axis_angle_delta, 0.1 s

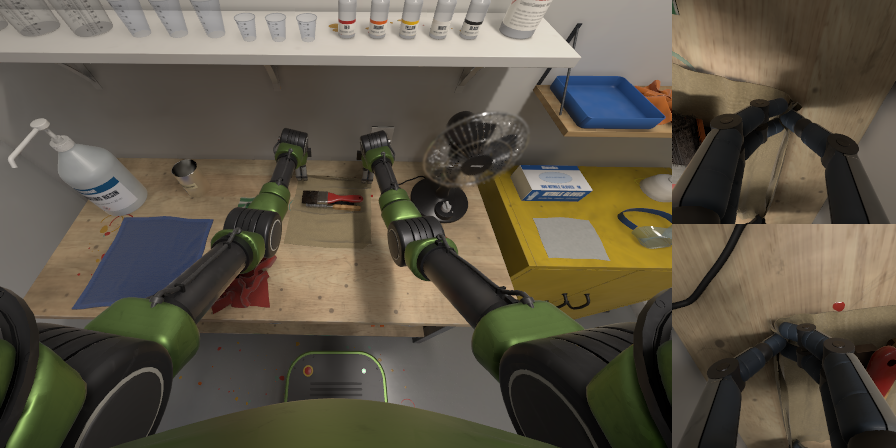R 774 -117 929, -1 0 -100, -100 6 1, 0, tips 0 -6 145, 12 3 147, -12 2 146. L 791 130 929, 1 0 -100, 100 4 1, 0, tips 0 5 145, 12 -5 146, -12 -6 147. Base. Head 0 58. Camera 105 0 1677, 53 0 -85, 0 -100 0

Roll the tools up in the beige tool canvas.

right position: -0.1 0.0 0.6; rotation: -0.02 0.83 0.56 0.1; thumb: 0.0 3.1 -2.1; index: 0.0 -2.6 -1.6; middle: 0.0 -2.6 -1.6
left position: -0.1 0.0 0.6; rotation: 0.36 0.87 -0.34 0.1; thumb: 0.0 -3.2 -2.2; index: 0.0 2.5 -1.4; middle: 0.0 2.7 -1.6
base: 0.0 0.0 0.0
